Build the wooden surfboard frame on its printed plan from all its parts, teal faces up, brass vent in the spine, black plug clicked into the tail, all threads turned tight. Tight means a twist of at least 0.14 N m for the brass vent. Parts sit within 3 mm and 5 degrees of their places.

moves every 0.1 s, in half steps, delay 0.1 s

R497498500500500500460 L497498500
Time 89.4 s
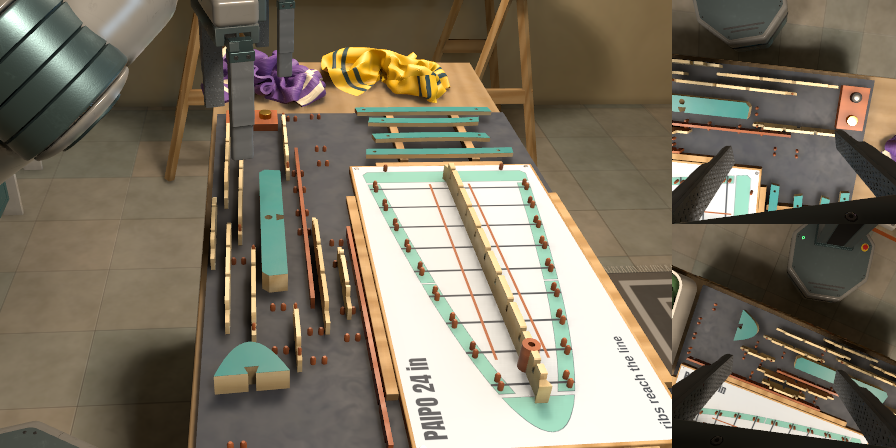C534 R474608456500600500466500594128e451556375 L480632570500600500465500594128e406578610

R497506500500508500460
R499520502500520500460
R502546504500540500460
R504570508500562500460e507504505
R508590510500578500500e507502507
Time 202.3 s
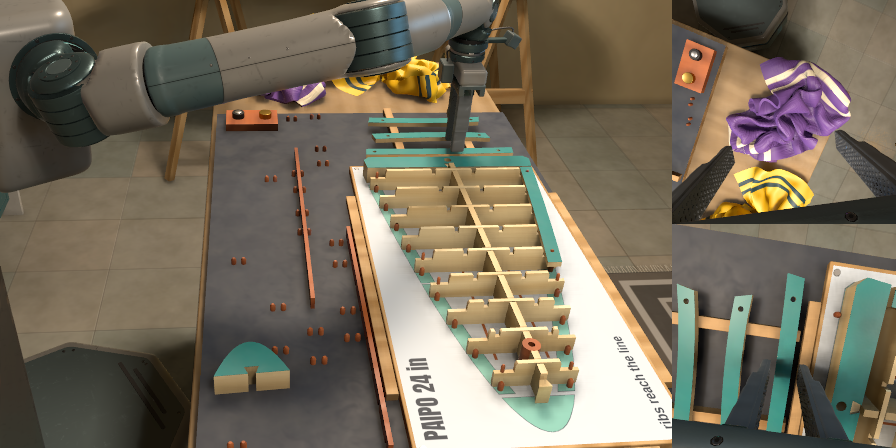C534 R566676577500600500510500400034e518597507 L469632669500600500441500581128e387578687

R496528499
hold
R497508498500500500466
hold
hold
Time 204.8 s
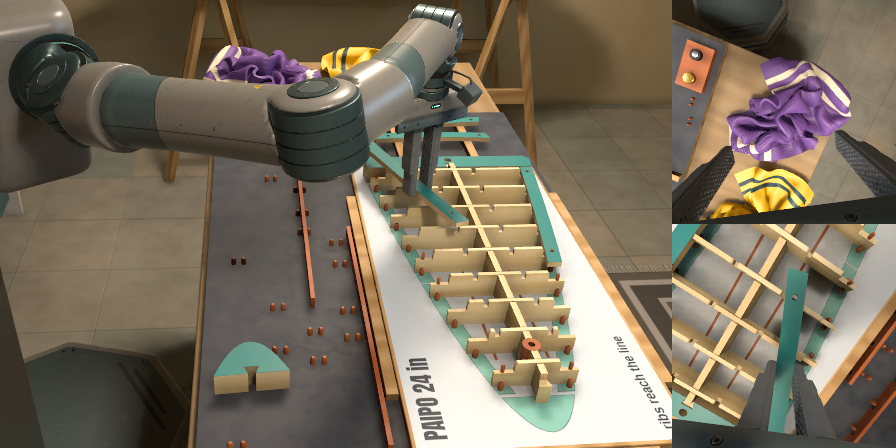C534 R541666516501600501411501455021e501600443 L469632669500600500441500581128e387578687

R470518435498536503500
R484516467498520503500
hold
hold
hold
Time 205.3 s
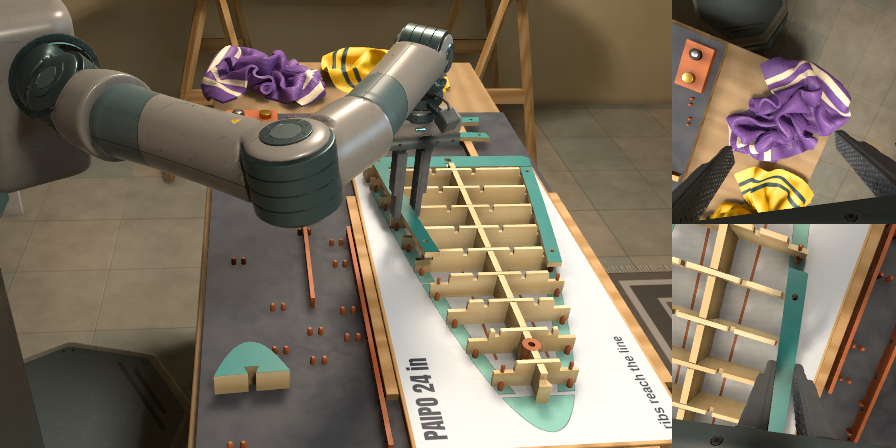C534 R536668505499600500403499475021e494608432 L469632669500600500441500581128e387578687

hold
R497506500500500497500
R497514500
R497518500
R497518500
R497518500
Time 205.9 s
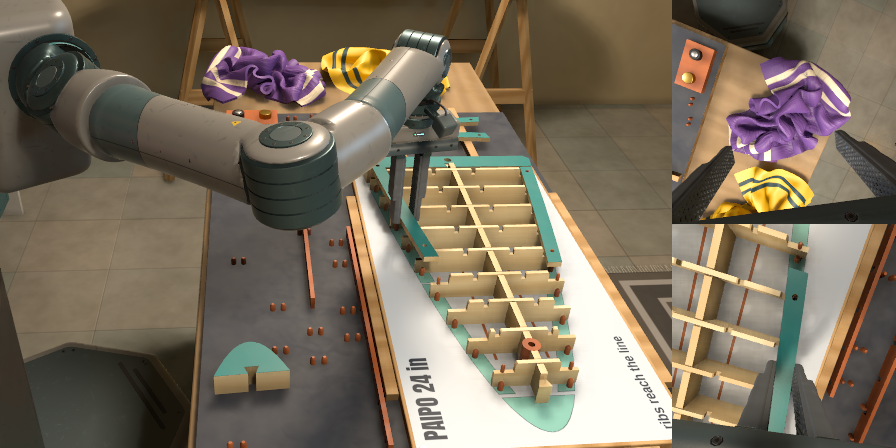C534 R536671505500600500403500475021e494608431 L469632669500600500441500581128e387578687

R497520500
R497516500501500498500
R497510500501500498510
R497504500501500498508
hold
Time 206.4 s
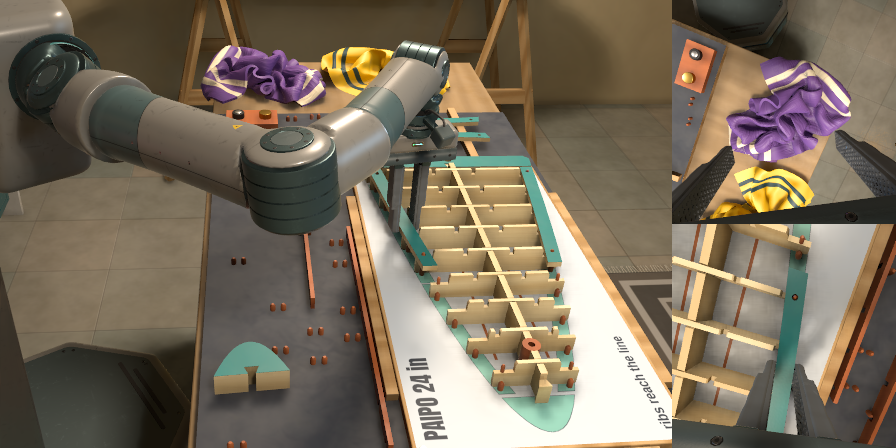C534 R537675505501600500403501475030e494610431 L469632669500600500441500581128e387578687

hold
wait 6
R497480500
R495462497
R485440480500502500500
R469432457
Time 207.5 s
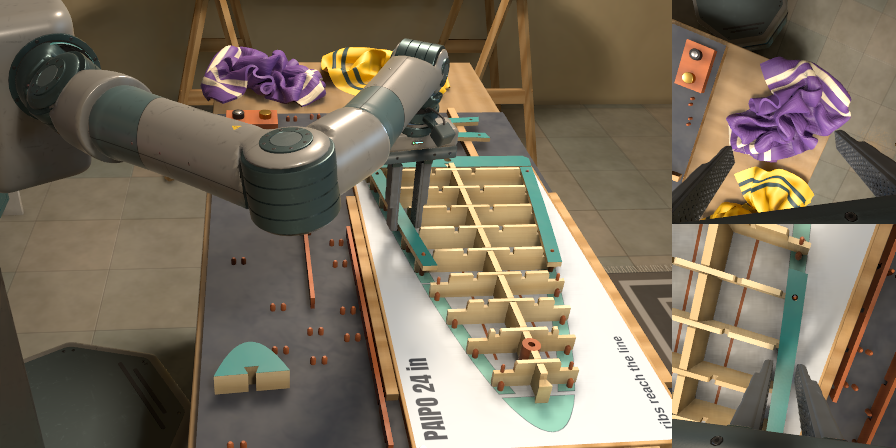C534 R537673505501600500403501475029e494610431 L469632669500600500441500581128e387578687

R446446423498504499500
R429468396
R416488380499504502500
R415498377499504502540
R424500393499506502540
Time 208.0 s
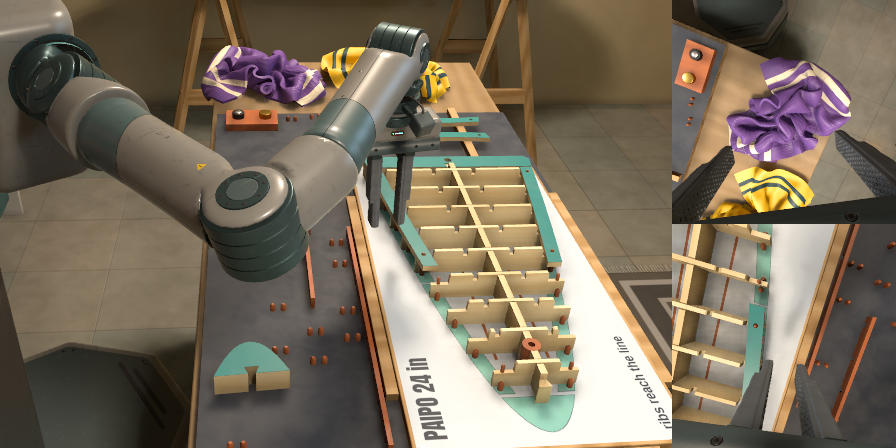C534 R526663489502600501403502477029e483620419 L469632669500600500441500581128e387578687

R436500411498504503540e432564457
R444498424498504503538e434532461
R445498425e428510459
R441498417e411498452
R436498406497504500500e396498449
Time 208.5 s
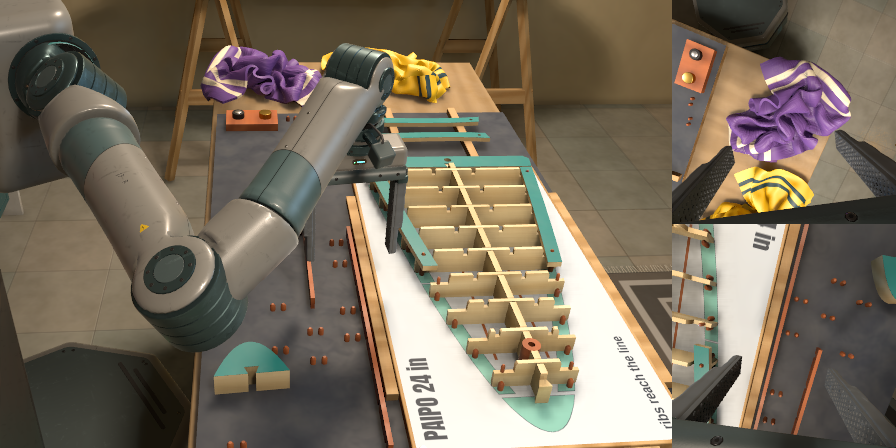C534 R513664470501600501402501480107e466634409 L469632669500600500441500581128e387578687

R429498396e378486448
R421498386499506502500e356472448
R414496379499506502500e330448449
R410496374e316426459
R414498376498504499500e316410476
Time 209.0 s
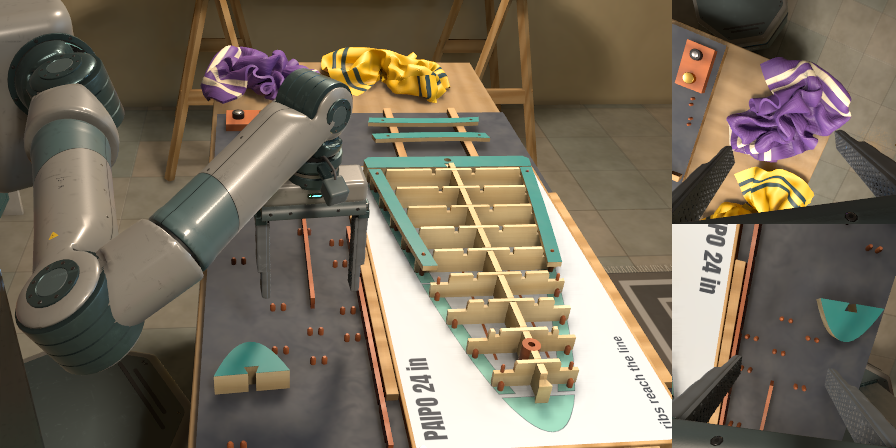C534 R498664448500600501401500483107e439630398 L469632669500600500441500581128e387578687

R420502385498504499500e328404491
R437510409498504499500e367408505
R456518437e411436508
R476518464e457472506
Re483492503
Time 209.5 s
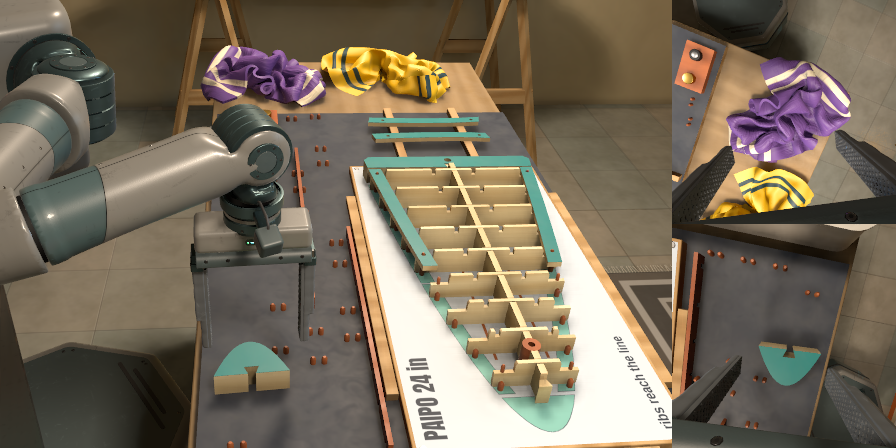C534 R484666426500600500401500486107e406613395 L469632669500600500441500581128e387578687

hold
R496500499
hold
hold
R497512500
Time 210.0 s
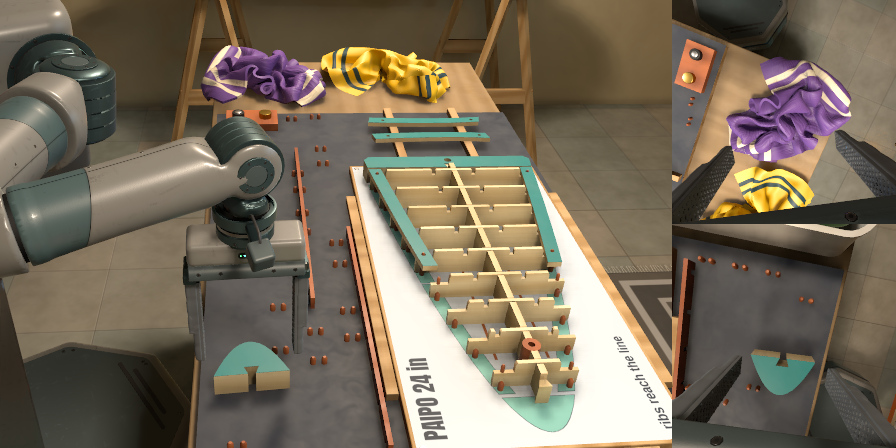C534 R482668424500600500401500486107e403612396 L469632669500600500441500581128e387578687

R500528500500498500500
R500546500
R500552500
R497552500e503520500
R498544499500500500500e501518498
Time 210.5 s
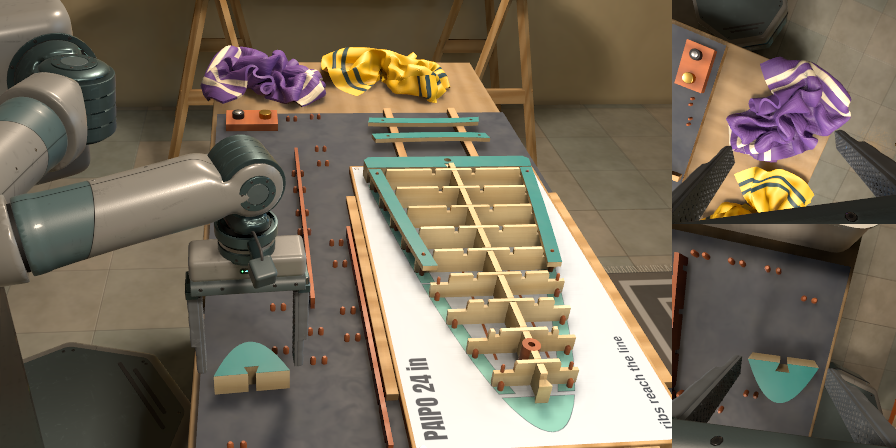C534 R483674424500600500401500485107e403614395 L469632669500600500441500581128e387578687

R497528500e501514498
Re501510498
R497502500
R497500500500500500460
R497498500500500500460
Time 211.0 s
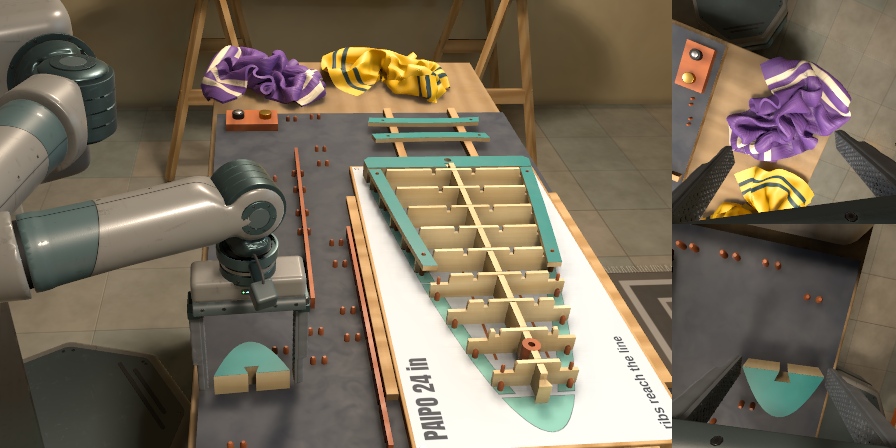C534 R483680424500600500401500485107e403616395 L469632669500600500441500581128e387578687

R497498500500500500460
R497498500500500500490
R497498500500500500490
R497498500500500500490
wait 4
R497482500
R497460500
R500426500500498500500
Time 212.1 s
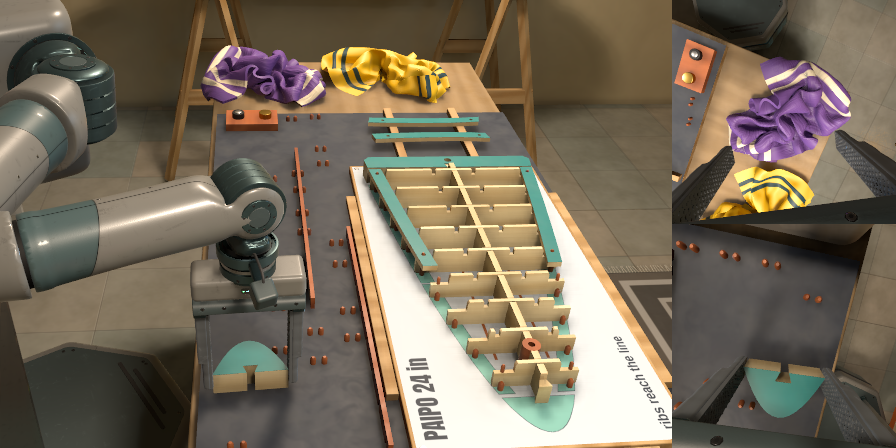C534 R483679424500600500401500485093e403616395 L469632669500600500441500581128e387578687

R506402499500494500500e514468500
R526406498500474500500e540478499
R547430499500452500500e556466500
R567460498500432500500e572464502
R577482495500424500500
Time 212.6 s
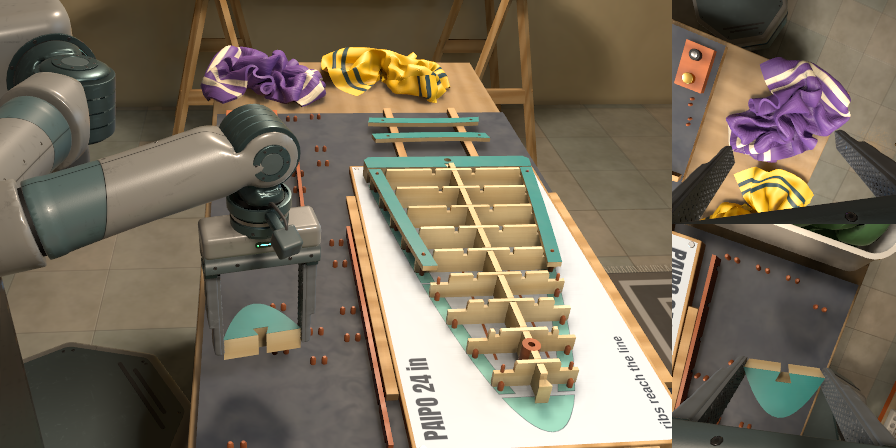C534 R488663424500600500405500469093e408611395 L469632669500600500441500581128e387579687

R578494496500422500500
R578498496500422497500e574484506
R578498496500422497500e575482508
R578498496500420497500e572490509
R578498496500420497500e576506510
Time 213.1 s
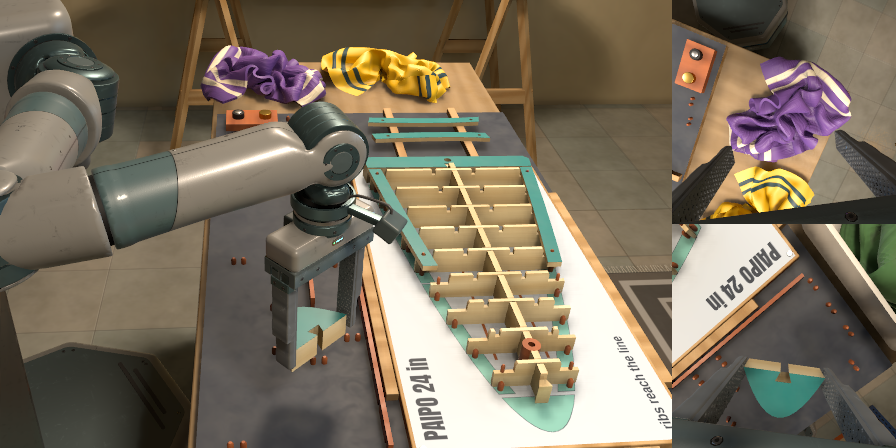C534 R505662423500600500437500422093e423606396 L469632669500600500441500581128e387578687

R578498494498420499500e578516511
R578498494498420499500
R578496496498420499500
R578496496500422497500
R578496496501422498500
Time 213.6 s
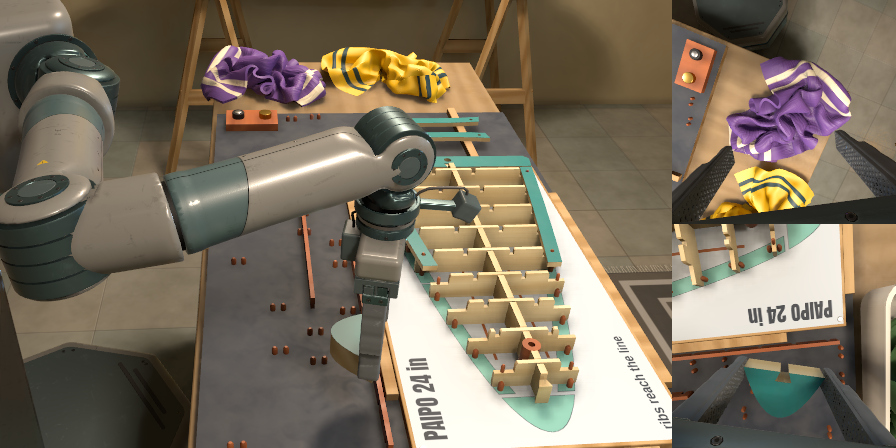C534 R522662422500600500490500400093e440608399 L469632669500600500441500581128e387579687

R577498495500422500500
R577498495498420499500e579520526
R578498496498420499500e581524530
R578498496500420497500e582524533
R578496496500420497500
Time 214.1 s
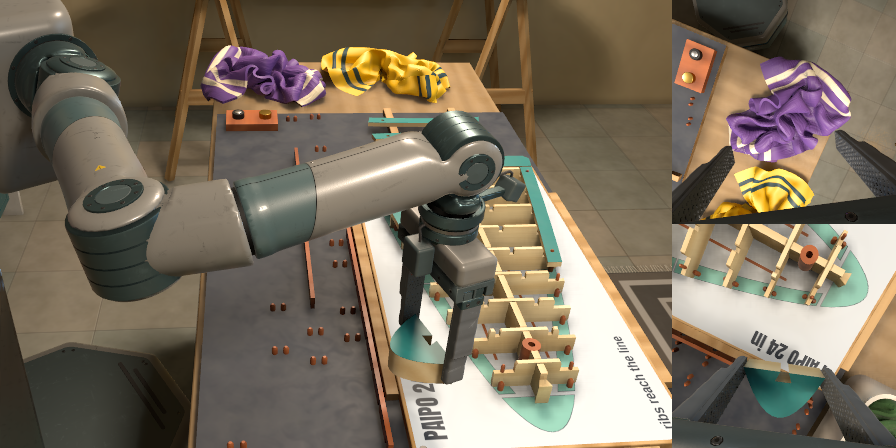C534 R539662421499600501546501411093e456611404 L469632669500600500441500581128e387578687

R577498495498420499500
R578498496498420499500
R578498496498422499500
R578498496498422499500
R577498495498420499500
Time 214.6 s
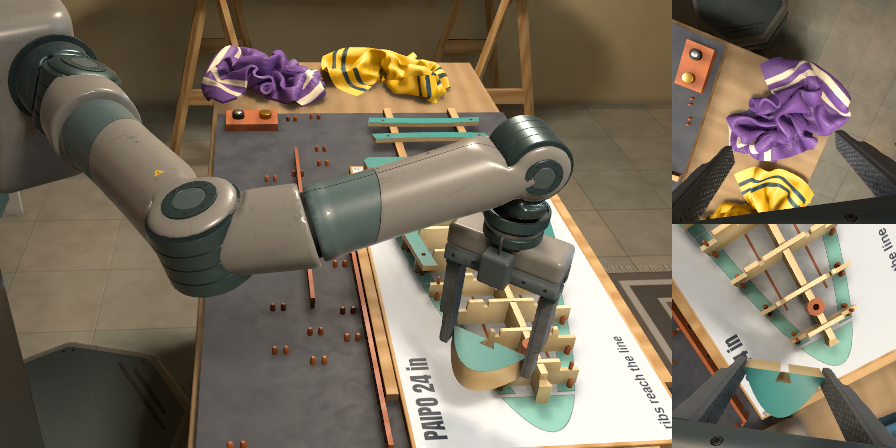C534 R556662420500600501587501451093e472616412 L469632669500600500441500581128e387579687

R577498495498420499500
R574500496498424499500e585520577
R560510498498438499500e567510564 Le503498500
R543518498498456499500
R521516498497474498500
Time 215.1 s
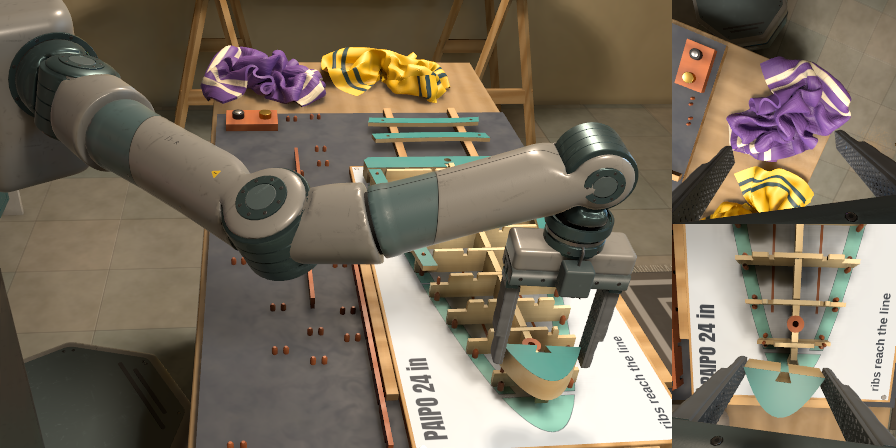C534 R571663419499600501600501502093e490621426 L469632669500600500441500581128e387578687

hold
hold
hold
hold
hold
R499508502
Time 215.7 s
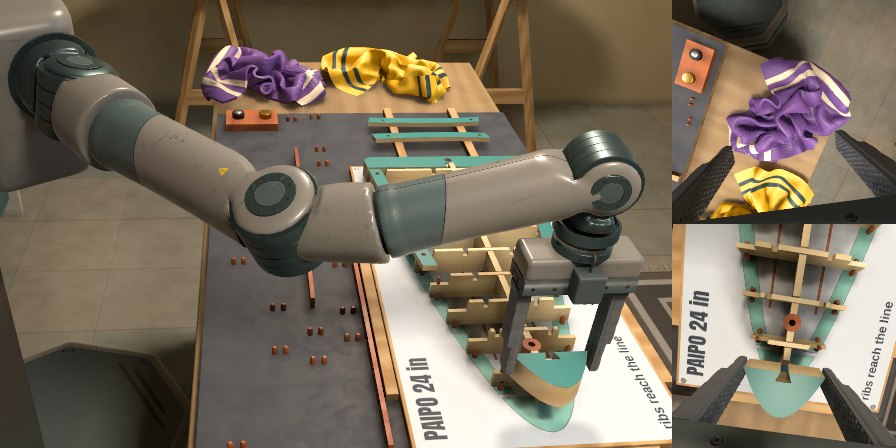C534 R573665419500600500600500510093e492621428 L469632669500600500441500581128e387578687

R499516504
R499522504
R497520505
R498518503
R496516502
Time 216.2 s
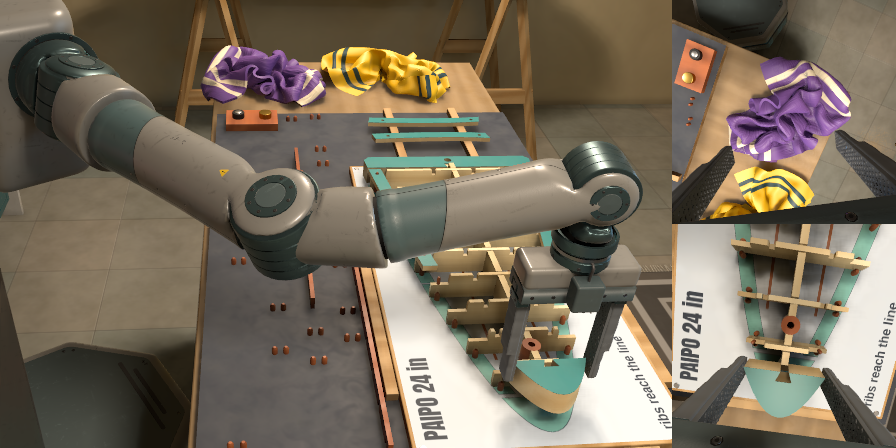C534 R574669419500600500600500510093e492622428 L469632669500600500441500581128e387578687

R497520500501502498500
R497524500
R497528500
R496528502
R497522500
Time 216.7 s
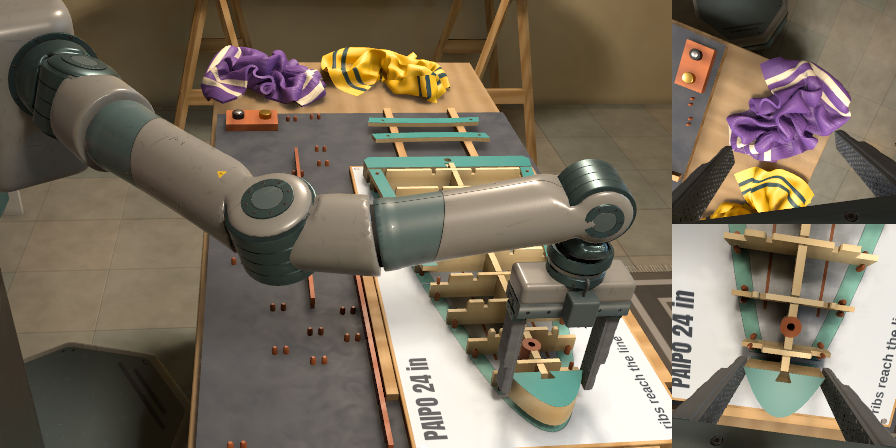C534 R574674419500600500600500509093e490623426 L469632669500600500441500581128e387578687

R497512500500500500510
R497504500500500500508
hold
hold
hold
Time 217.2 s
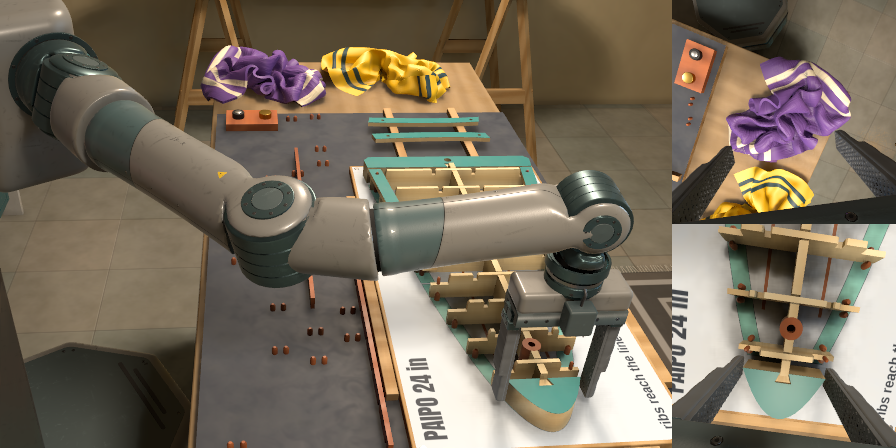C534 R574677420500600500600500509101e490623426 L469632669500600500441500581128e387578687

hold
R497480500
R498460503
R496434519500494500500
R493420541500488500500
R487434581498478499500
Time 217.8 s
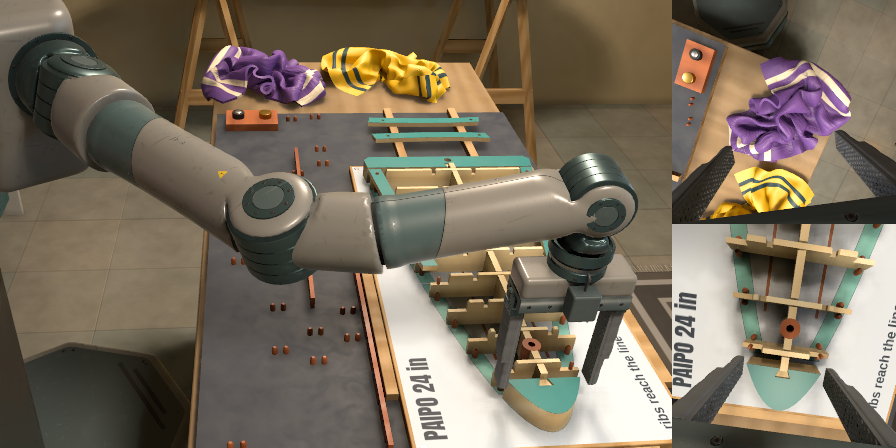C534 R574670421500600501599500511101e491622427 L469632669500600500441500581128e387578687

R482460617498470499500
R479484642499464502500
R479494652500460503460
R478498656502460501460
R477500655502460501460
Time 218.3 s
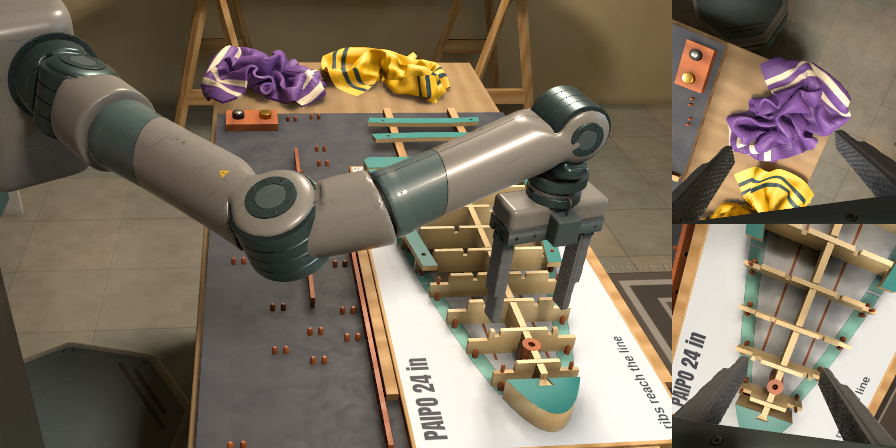C534 R571664446500600499594500533075e492622428 L469632669500600500441500581128e387578687

R476498656502458501473
R476498656502458501500
R477498658502458501500e547514558
R478498656502460501500e547510562
R477498655502460501500e549506569
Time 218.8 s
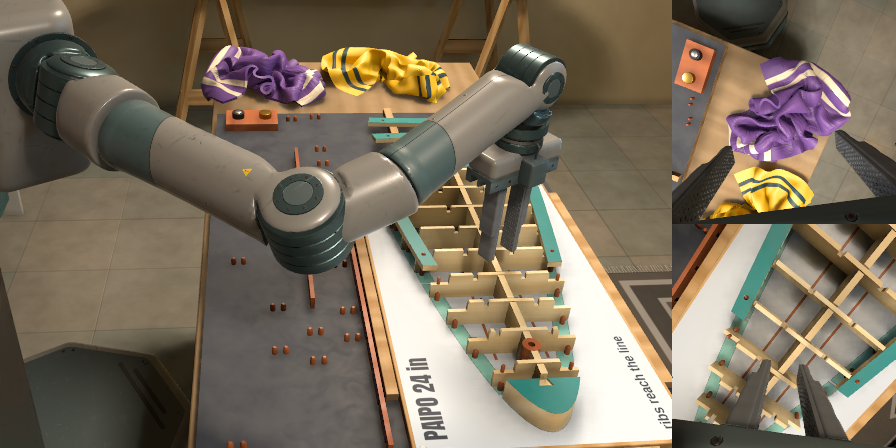C534 R567664478500600499580500559034e498625435 L469632669500600500441500581128e387578687

R477498655502460501500e550500574
R477498655502460501500e548488575
R480496654502460501500e549476581
R478496653502460501500e548476585
R478496653500460500500e545472593 Le506504499
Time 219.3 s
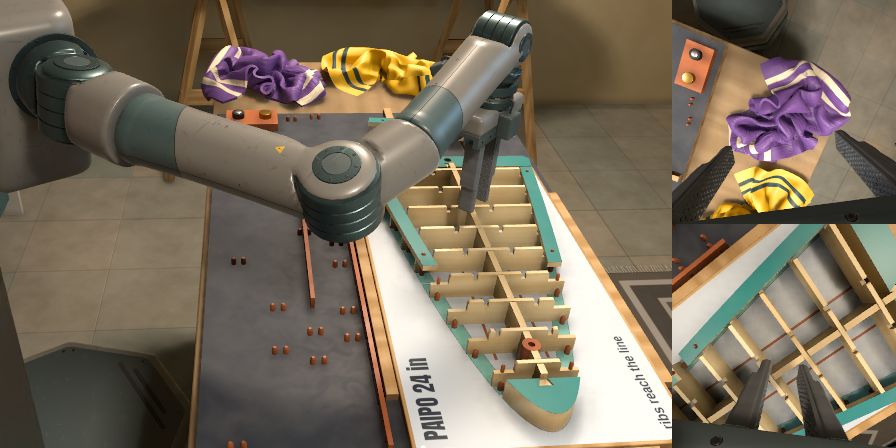C534 R563664511500600500560501580034e508624450 L469632669500600500441500581128e387578687

R478496653501460498500e544476601
R478496653501460498500e540472606
R477496655502460501500e535474610
R478498653502460501500e532478618
R478498653503460500500
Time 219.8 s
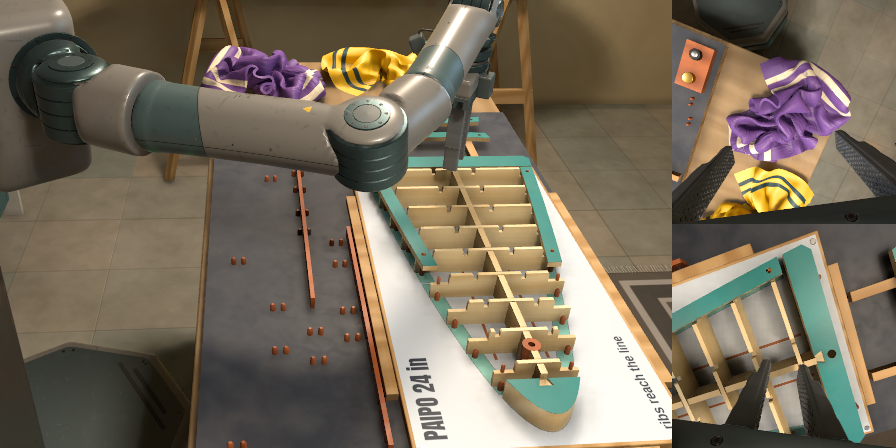C534 R559664543500600499534501594034e517618470 L469632669500600500441500581128e387578687

R478498653501460498500
R478496656501460498500
R478496653500460500500
R478500646501460498500
R480502633501464498500
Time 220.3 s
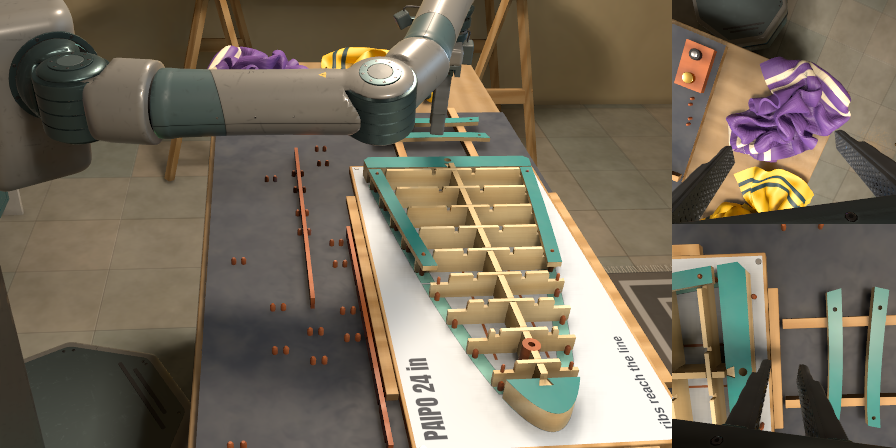C534 R555664575499600499506501600034e521616497 L469632669500600500441500581128e387578687

R485508602501472498500
R489512568501482498500
R493512534
hold
hold
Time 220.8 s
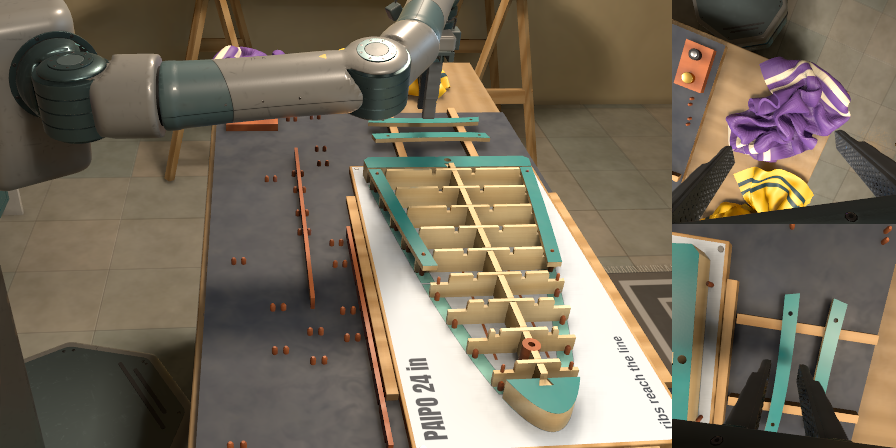C534 R553666593500600499489501599034e520616516 L469632669500600500441500581128e387578687

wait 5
R500498497
hold
hold
hold
R507508500
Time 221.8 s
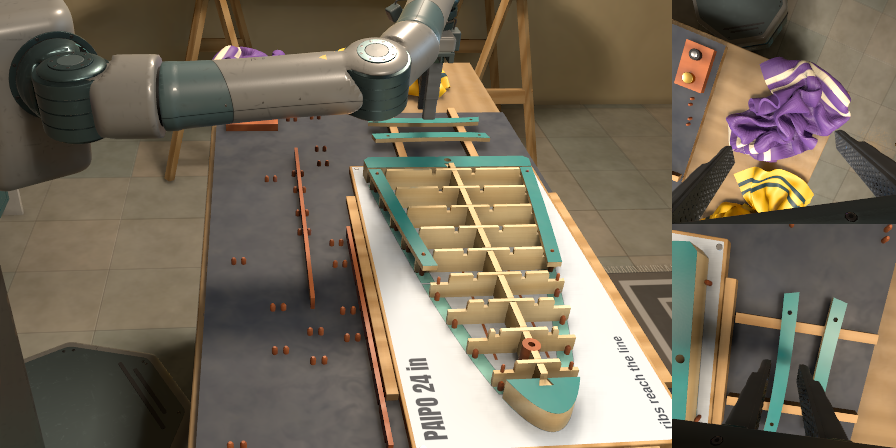C534 R553666593500600500489500599034e520616516 L469632669500600500441500581128e386578687

R517520500
R523536502
R520548502
R513554502
R506554499
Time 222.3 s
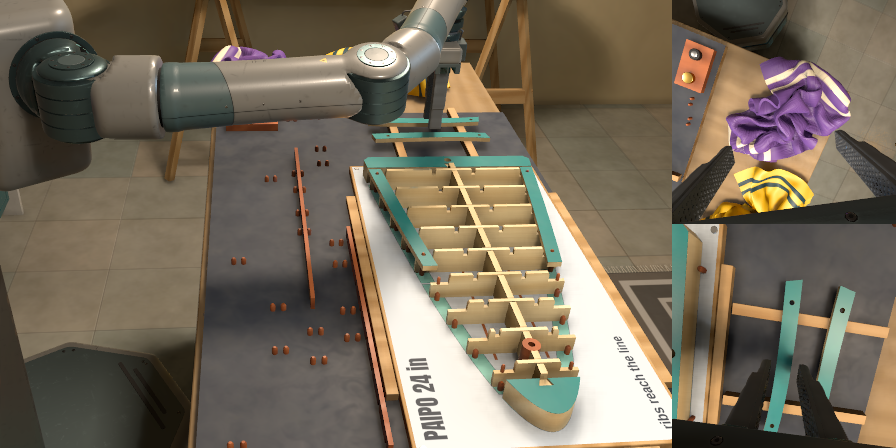C534 R557673593500600500489500599034e520618517 L469632669500600500441500581128e387578687

R501550498
R498544499
R498528499
hold
hold
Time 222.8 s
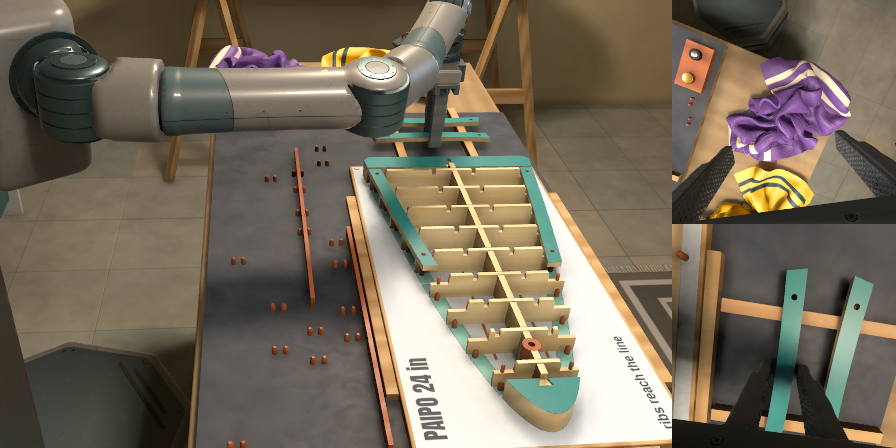C534 R558682593500600500489500599034e520624517 L469632669500600500441500581128e386578687

R496498499500500500466
hold
hold
hold
R498496499
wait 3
R498482499
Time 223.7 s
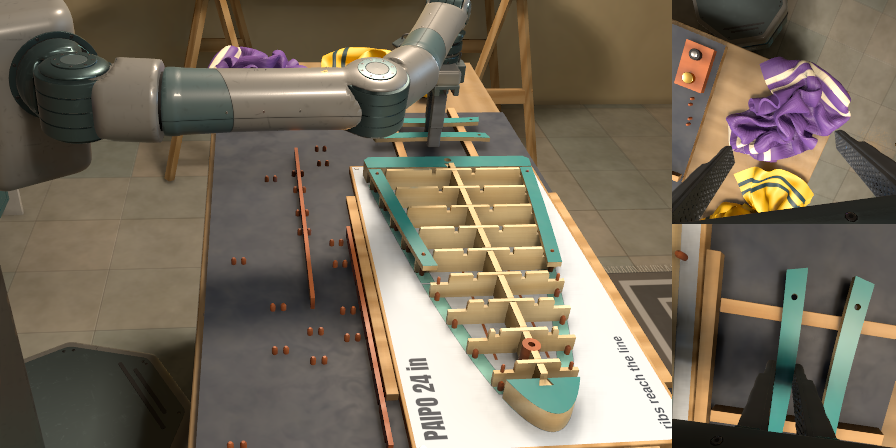C534 R558682593500600500489500599021e520624517 L469632669500600500441500581128e386578687

R500462497
R501430488500504500500
R504410473500508500500
R513422433500524500500
R521450393500538500500
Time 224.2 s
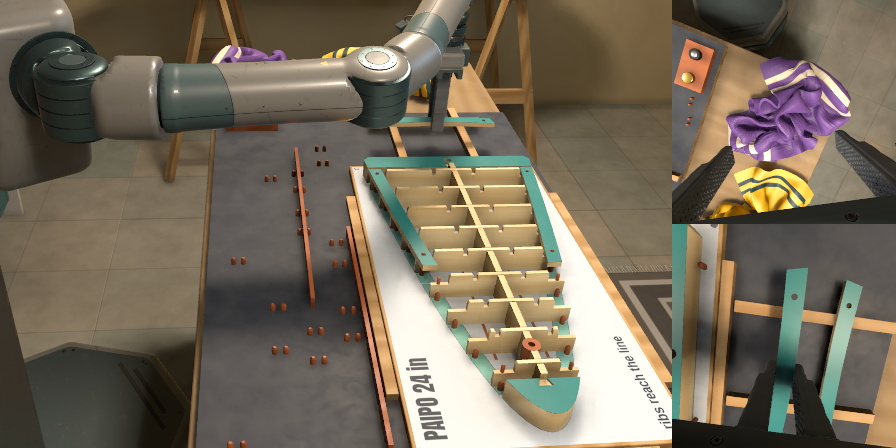C534 R558671591500600500492500600021e520619516 L469632669500600500441500581128e386578687

R528478363500550500500
R530492350500554500500
R529498347500554500500
R528498349499554502500
R530498350499554502500
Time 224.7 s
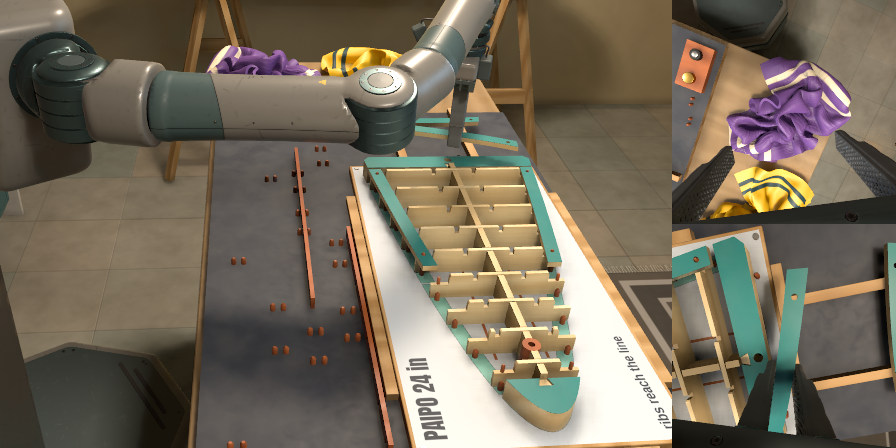C534 R565667563501600500528500596021e521618494 L469632669500600500441500581128e387578687

R530498350499556502500
R530498350500556500500
R530496350500556500500
R530496350500554500500
R530496350498554499500
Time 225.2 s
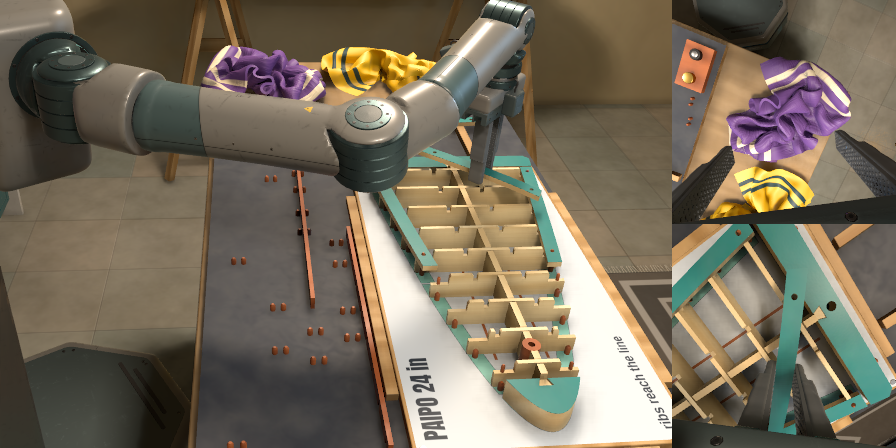C534 R571667531500600501563500577021e517619471 L469632669500600500441500581128e387578687

R528498349498554499500
R527498350498554499500
R527498350500554500500
R529496351500556500500
R530496350498556499500
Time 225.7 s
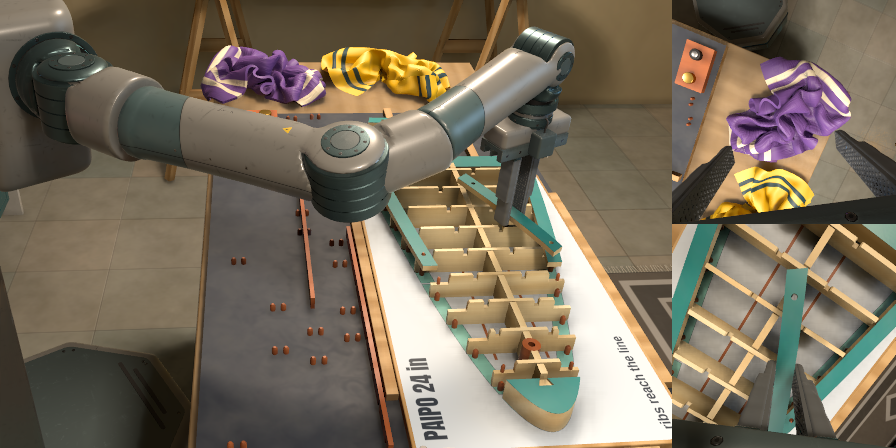C534 R578667500500600501588500547021e510619454 L469632669500600500441500581128e387578687

R530496350498556499500
R530496350498554499500
R529496351498554499500
R528498356498552499500
R524500368498548499500
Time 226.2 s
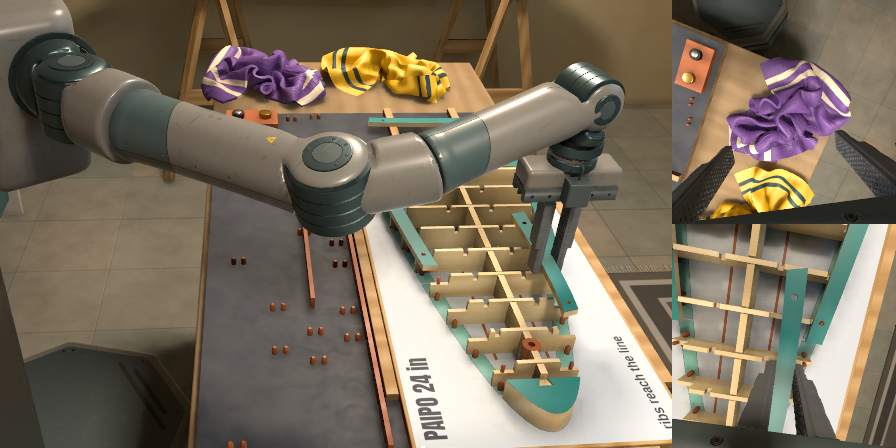C534 R585667468499600501600500508021e505619445 L469632669500600500441500581128e387578687

R517508399498536499500
R510516434496524499500
R506514467496512499500
hold
R500500497
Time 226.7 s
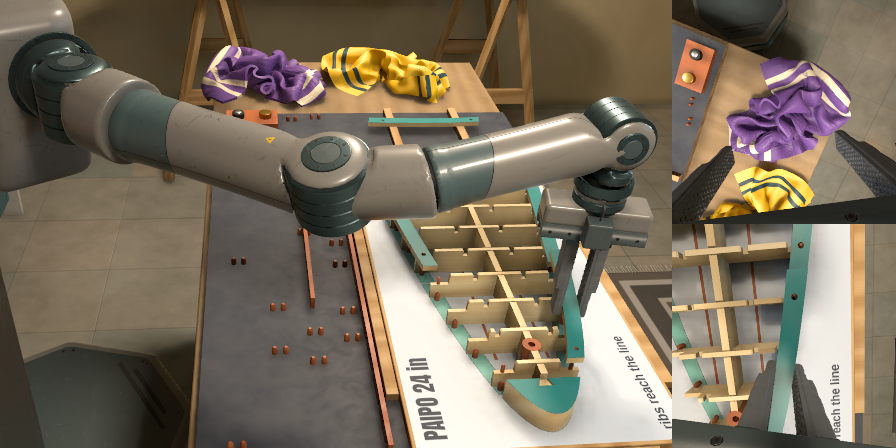C534 R588670451499600500599501487021e505619445 L469632669500600500441500581128e387578687

hold
R496496499501500498500
hold
R496496502
hold
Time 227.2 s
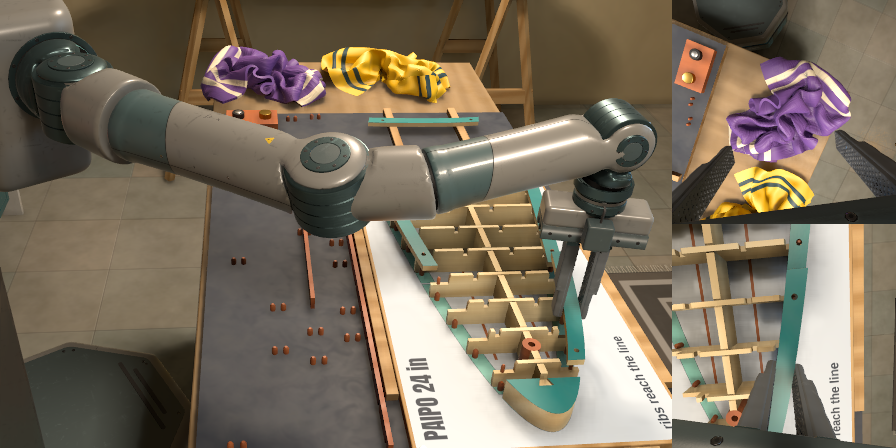C534 R588670450500600500599500487021e505619444 L469632669500600500441500581128e387578687

hold
R496504502
R496512502
R496516502
R497518500
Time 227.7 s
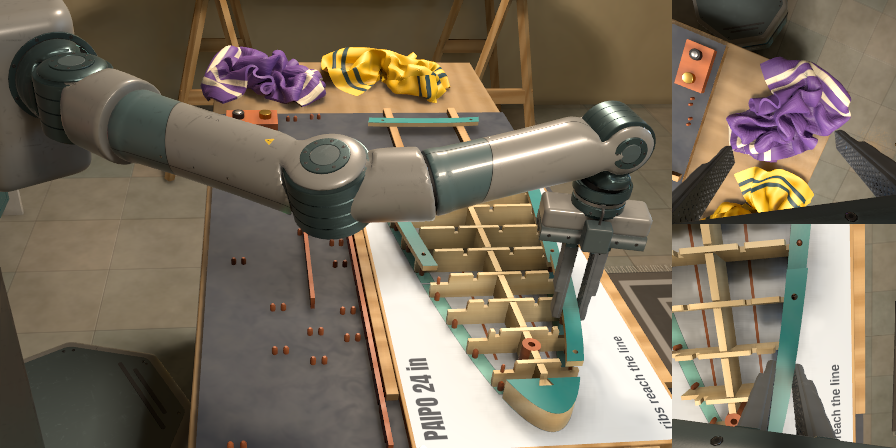C534 R588672451500600500599500487021e505619444 L469632669500600500441500581128e387578687

R497518500
R497520500
R497516500
R497510500500500500510
R497502500500500500508
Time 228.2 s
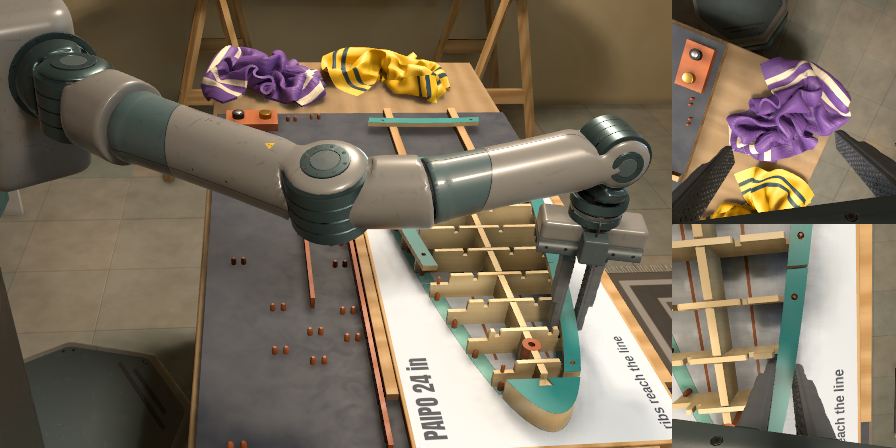C534 R589676451500600500599500487021e504621444 L469632669500600500441500581128e387578687

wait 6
R496496502
hold
hold
R494496501
hold
hold
hold
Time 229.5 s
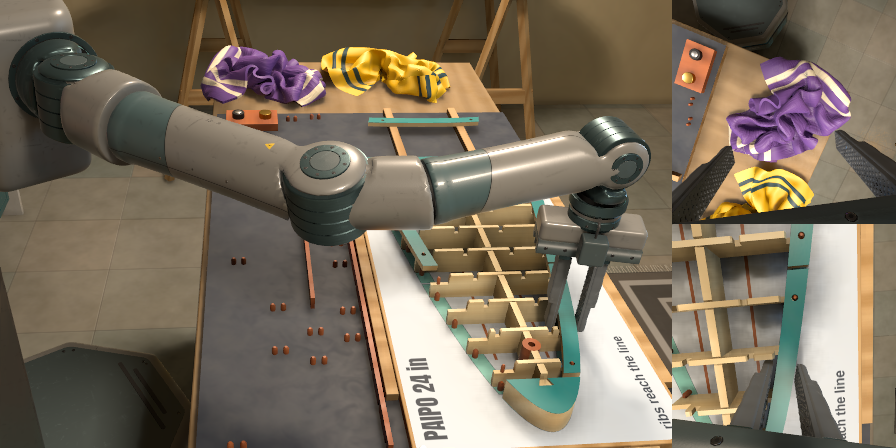C534 R588676451500600500599500487029e504621443 L469632669500600500441500581128e387578687

R497482500
R498462503500502500500
R495436521500506500500e509470519
R491422545500510500500e514468522
R485436585498520499500
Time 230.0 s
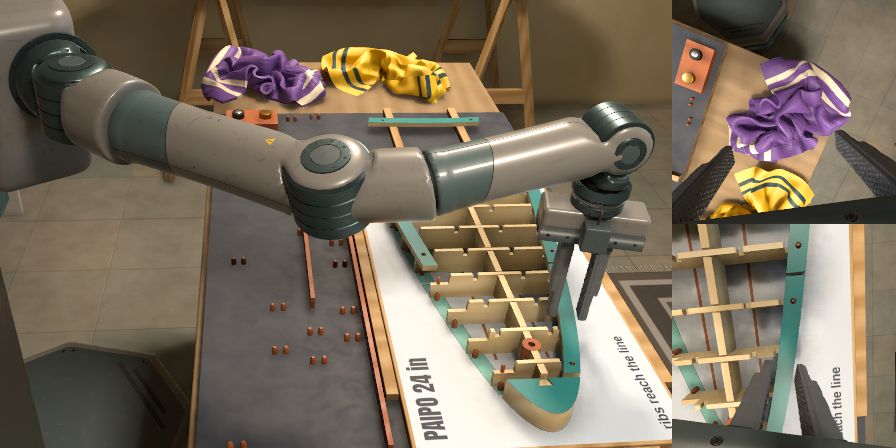C534 R588670453500600500599500485029e505619444 L469632669500600500441500581128e387578687

R478462619498528499500
R473486640500534500500
R471496649502536501505
R470498650502536501500
R471498653502536501500
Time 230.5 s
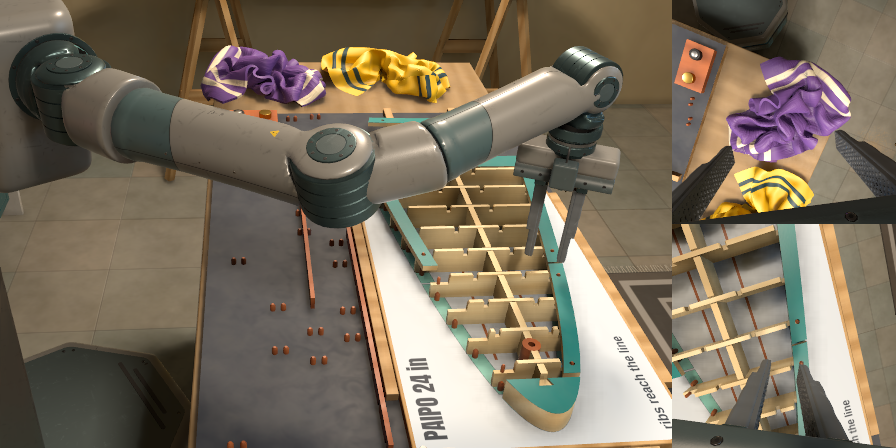C534 R584664478500600499593499464034e506617447 L469632669500600500441500581128e387578687

R468498653502536501500
R470496655502538501500
R469496652500538500500
R471498653500538500500e533496582
R470498650501536498500
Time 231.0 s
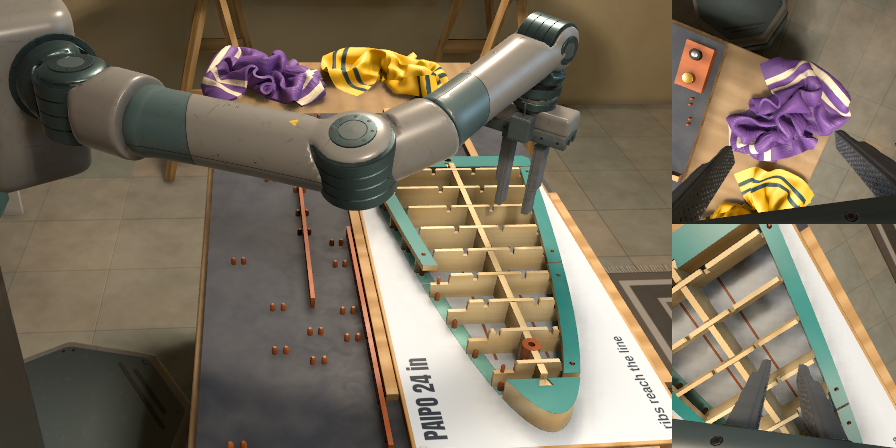C534 R579664510500600499580500441034e512618459 L469632669500600500441500581128e387578687

R472496651503536500500
R470496650503536500500
R471496653502538501500
R471498653500538500500
R471498653500536500500
